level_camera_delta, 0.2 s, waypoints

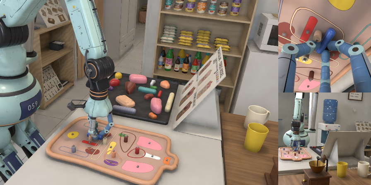R -103 553 792, -1 100 0, 29 0 96, 14, tips 0 -18 146, 11 8 145, -11 9 145. Base. Camera 582, 4 43 90, 100 -8 0

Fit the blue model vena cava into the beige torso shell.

R502477504500501500512t500497500i508502502m493502501 B500500500
